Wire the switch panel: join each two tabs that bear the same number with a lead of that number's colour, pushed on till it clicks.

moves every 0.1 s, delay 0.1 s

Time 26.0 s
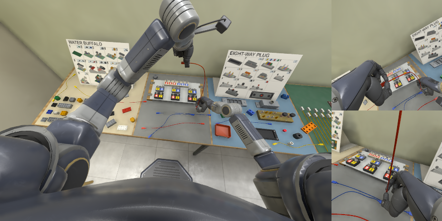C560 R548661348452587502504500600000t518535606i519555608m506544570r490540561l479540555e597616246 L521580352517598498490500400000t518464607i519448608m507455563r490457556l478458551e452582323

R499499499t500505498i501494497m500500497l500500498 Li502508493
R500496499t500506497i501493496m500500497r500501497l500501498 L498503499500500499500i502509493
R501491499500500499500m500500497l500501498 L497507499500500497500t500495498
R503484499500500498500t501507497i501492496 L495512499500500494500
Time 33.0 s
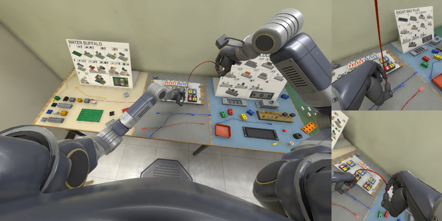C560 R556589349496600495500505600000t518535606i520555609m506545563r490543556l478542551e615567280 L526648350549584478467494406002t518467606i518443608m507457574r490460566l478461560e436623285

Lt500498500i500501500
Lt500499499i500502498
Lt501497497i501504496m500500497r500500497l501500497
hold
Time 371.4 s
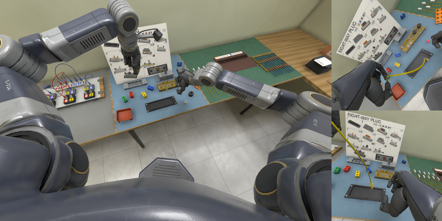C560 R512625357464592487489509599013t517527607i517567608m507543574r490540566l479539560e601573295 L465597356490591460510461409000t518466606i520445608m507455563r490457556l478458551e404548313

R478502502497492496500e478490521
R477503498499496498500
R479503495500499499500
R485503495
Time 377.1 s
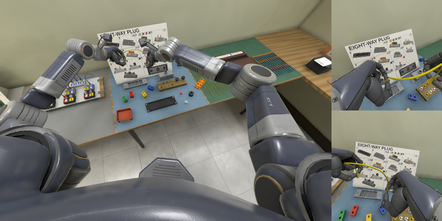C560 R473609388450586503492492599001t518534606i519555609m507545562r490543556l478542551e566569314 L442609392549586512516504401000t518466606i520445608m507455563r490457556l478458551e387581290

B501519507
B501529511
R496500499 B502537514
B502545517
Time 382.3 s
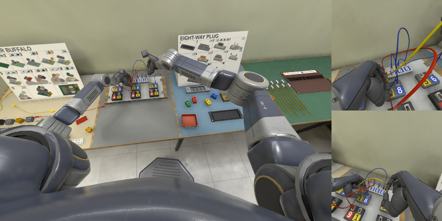C560 R473621387450587503492492599001t518534606i520554608m507545562r490543556l478542551e565574313 L442650392549586512516504401001t518466607i519445608m507455563r490457556l478458551e396599285

L500500498503501498500
L500501498506502497500
L500502499505502498500
L500503499
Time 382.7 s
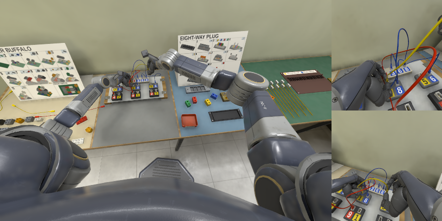C560 R473621388450587503492492599001t518534606i520554608m507545562r490543556l478542551e565574313 L442651392552584515514509401001t518466607i519445608m507455563r490457556l478458551e396602283

L500504499500500500500
L500505499
hold
hold
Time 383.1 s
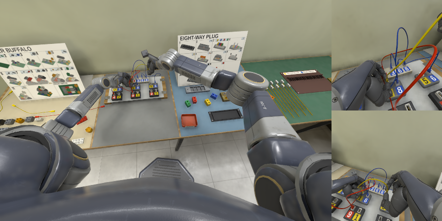C560 R473621388450587503492492599001t518534606i520554608m507545562r490543556l478542551e565574314 L442651392551585516514510401001t518466606i519445608m507455563r490457556l478458551e396602284

hold
L499503499499502499500
L499503499498504500500
L499504499498503500500
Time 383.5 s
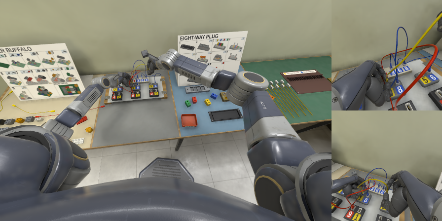C560 R473621388450586503492492599001t518534606i520554608m507545562r490543556l478542551e564574314 L441651392551585514512509401001t518466606i519445608m507455563r490457556l478458551e396602284

Rt502508497 L500505499
L500506499
L499505499
hold
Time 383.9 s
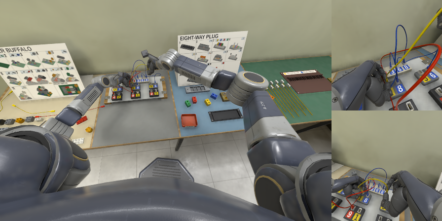C560 R473621388450587503492492599001t518534607i520554608m507545562r490543556l478542551e564574314 L441652392550586512510508401001t518466606i519445608m507455563r490457556l478458551e397601285

hold
hold
L500507498t501487493i503512492r500500501
L500510498t501483491i503515490
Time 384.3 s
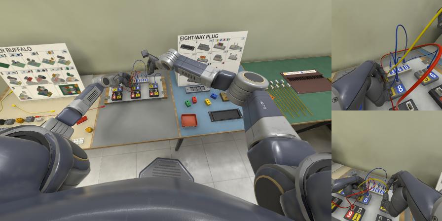C560 R473621388450587503492492599001t519534607i520554608m507545562r490543556l478542551e564574314 L441652393550586512510508401001t518466606i519445608m507455563r490457556l478458551e397601285

L499512497i503516490
L499514496t501483491r500500499
L500516496i503516490
L500517496
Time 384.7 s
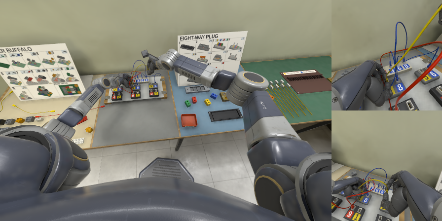C560 R473621388450586503492492599001t519534607i520554608m507545562r490543556l478542551e564574314 L441654393550585513511509401000t519465606i520445608m507455563r490457556l478458551e397602285

L500517496
hold
hold
hold
L500511497t501486494i503515491e501501501
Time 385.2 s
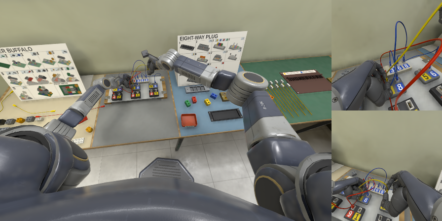C560 R473621388450586503492492599001t519534607i520554608m507545562r490543556l478542551e564575314 L441655393550585514511510401000t519465605i519444608m507455563r490457556l478458551e398603286

L500506498t500487494i502514492
L500505497t500490496i502509494m500500502r500501502l500501501
L500505496t499497499i500501498m500501506r500501504l501502506
L500502496t497509502i497487500m500503509r500503507l500502505
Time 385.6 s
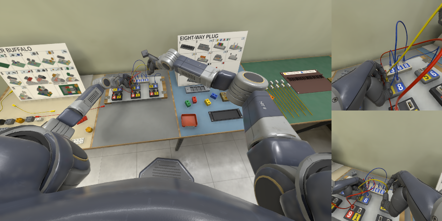C560 R473621388450587503492492599001t519534607i520554608m507545562r490543556l478542551e564574313 L441654392551585512511508401000t520465605i520444608m507455564r490458557l478459551e397602285

L500498496499499499500t497514502i497484500m500501508r500502508
L499492498499498500500t498515502i497481500m499500508r500501505l500500502
L498485499499498500500t499510502i497485499m499498506r500500502
L497479499499498500500t500503500r500500501l500500502
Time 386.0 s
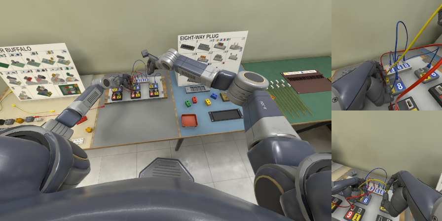C560 R473621388450587503492492599001t519534607i520554608m507545562r490543556l478542551e565574313 L441653391550586512512507401018t517476607i517429608m506457573r490460565l478461556e396601284

L497474500499497500500t499503499i498491498r500500501l500500502e492487503
L497471500499497500500t498508503i497489503e491485504
L497469499499498500500i497490504l501500502e491485504
L497467499i498493505m500500499
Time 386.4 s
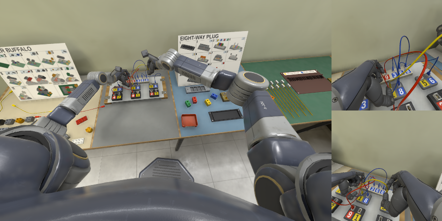C560 R473621387450587503492492599001t519534607i520554608m507545562r490543556l478542551e565574313 L440643391550586512516505401031t516482607i515416607m506456577r490460566l478461558e393597284

L497464498i500504502m501501498
L496462498i501508501
R499499498 L495463497t501495496i502512496e491481504
R494499495 L491468497i502509496m500500499
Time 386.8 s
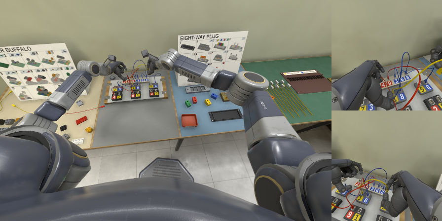C560 R473621387450587503492492599001t519534607i520554608m507545562r490543556l478542551e565574313 L438628391550586512517505401037t515488611i514414612m506456575r490460566l479461560e389590285

R487498491 L485473497i501506496
R477497485 L478481497500500500500t500500499i500501500
R469496482 L471489496t501496499i501504499m500500498r500500499l500500499
R466499480500500501500e477500502 L468495495t500499500i500501500m500500499r499500500l500501500
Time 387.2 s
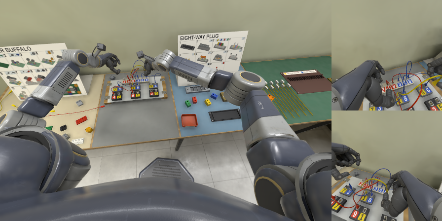C560 R465620383450587503492492599001t519534607i520554608m507545562r490543556l478542551e559574314 L429616390550586512517504402028t516483607i516423608m506456574r490460566l479461560e385584282

R468504481500502501500e474500502 L469498496t501496499i501504498m500500498r500500499l500500499
R476512485499504501500t500509495i501491495 L475499496t501496500i501505500m500500501r500500501l500500501
R484520489498506501500 L482499497
R493528494497507501500 L487499498i500503501
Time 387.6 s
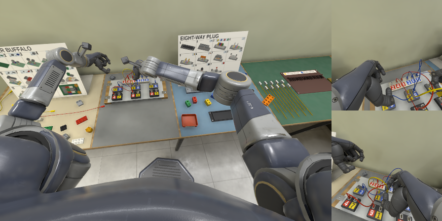C560 R452624377449586504496493600000t518534606i521554608m507545562r490543556l478542551e550577314 L417615389550586512517505401021t517479606i517428607m506456573r490460566l479461559e384585280

R498533497497508501500 L492499498
R501536498496509502500e487515494 L493499498t500502500i500502500r500500499l500500499
R502535498496509502500 L494499498t500498499i501505499m500500498r500500497l500500498
R502531498497508501500 L494499498t499500500i500501500m499500500r500500499l500500499
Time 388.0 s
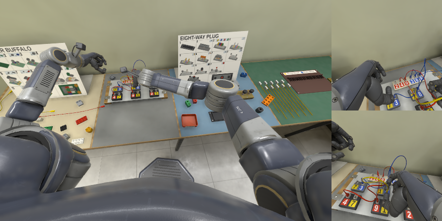C560 R451637376448585505507498600000t517535606i522554609m507545562r490543556l478542551e546582312 L413615389550586512517504401019t517477606i517430608m506456574r490460566l479461560e384585279

R501526498498507500500 L495499498t500499500i500498500r500500501e499496501
R501518498499505500500 L497499499m500500501l500500501
R501511499499503501500 L498499499
R501505499
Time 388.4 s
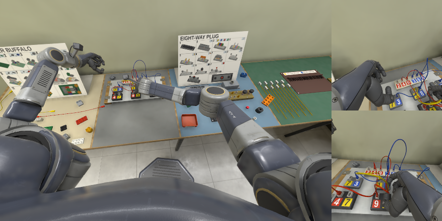C560 R451649376448585508517502599000t517535606i522554609m507545562r490543556l478542551e541587309 L410615388550586512517504401018t517477606i517431607m506456574r490460566l478461559e383584279

hold
hold
hold
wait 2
R501500499501499497500
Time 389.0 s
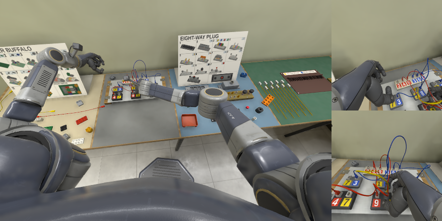C560 R451650376447585508518502598000t517535606i522554609m507545562r490543556l478542551e541588309 L410615388550586512517504401018t517477606i517430607m506456574r490460566l478461560e383584278

R501500500501498494500
R501500500501498494500
R501500499502498494500
R502500499502498494500
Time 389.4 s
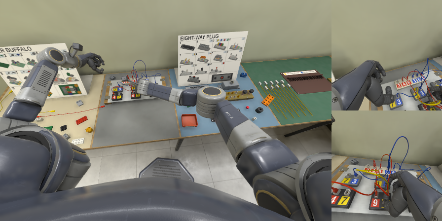C560 R451651376454588508516500599000t517535606i522554609m507545562r490543556l478542551e539587309 L410615388550586512517504401018t517477606i517430607m506456574r490460566l478461560e383584278

R501500499502499494500
R501501499501499496500
R501502499
R501503499
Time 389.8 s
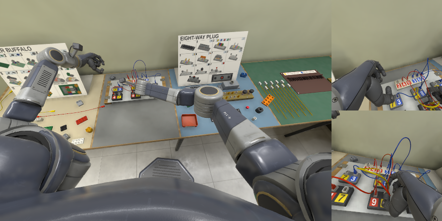C560 R452651376460591508513497599000t517535606i522554609m507545562r490543556l478542551e536586309 L410615388550586512517504401018t517477606i517430607m506456574r490460566l478461560e383584279

R501503498
hold
hold
hold
R501499499
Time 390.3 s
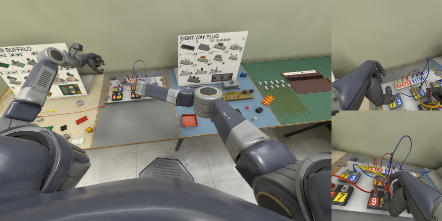C560 R452653376460591508513497599000t517535606i522554609m507545562r490543556l478542551e536586308 L410615388550586512517504401018t517477606i517430607m506456574r490460566l478461560e383584278

hold
R501501499t502512494i500487492m500500501l500500501
R501504498t502516491i500484489
R501507497
R502509496t503517491i504483488
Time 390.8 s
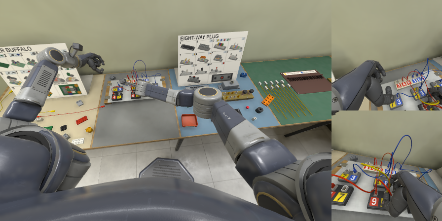C560 R451653376460591509513497599000t517535606i519555609m507545563r490543556l478542551e535587308 L410615388550586512517504401018t517477606i517430607m506456574r490460566l478461560e383584279

R502512496l501500499
R502515495
R503514495
R503513495
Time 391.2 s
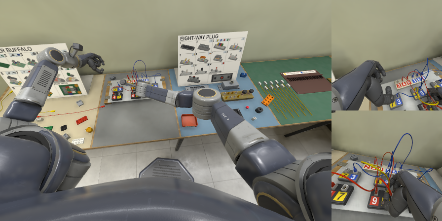C560 R451655377459591509513496599000t517535606i519555608m507545563r490543556l478542551e535588308 L410615389550586512517505401018t517477606i517430607m506456574r490460566l478461560e383584279

hold
hold
R502507497e496499500
R501502498t502516492m500500499
R501501497t502512494i503487492m500499502r500499502l500499501
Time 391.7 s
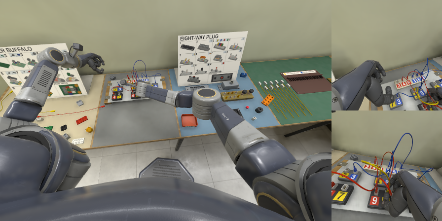C560 R451654377460591509513496599000t517535605i519556608m507545563r490543556l478542551e535587308 L410615389550586512517504401018t517477606i517430607m506456574r490460566l478461560e383584279

R501501496t501504498i501497497m499499506r500499504l500499503
R501499496500499501500t501498501i500505499m500497509r500497507l501497506
R502496496500498501500i500506499m500499504r500498508l501498507
R503490498500496502500t500497501i499505499m500500502
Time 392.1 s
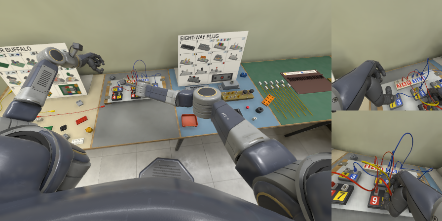C560 R451654376460591508513497599000t517535605i519557608m506544568r490541560l478540554e535586308 L410615388550586512517504401018t517477606i517430607m506456574r490460566l478461560e383584278

R504484499500494503500i499503500m500501504
R504481500500492504500i499500500l500500501
R504479499501490504500m500500502r500500501l500500501
R505476499501491504500i500499500m500500501e519492506
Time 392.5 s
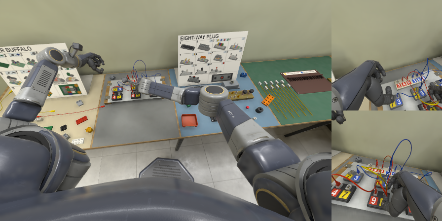C560 R452648375455589504502497600005t517533606i518562608m507543574r490540565l479539559e544585310 L410615388550586512517504401018t517477606i517430607m506456574r490460566l478461560e383584278

R505474499500492504500t500495501i499504500e517489506
R504472498500494503500t499487500i498513500e515489505
R504469497500496502500t497485501i498516500e512488505
R505466497e510486505
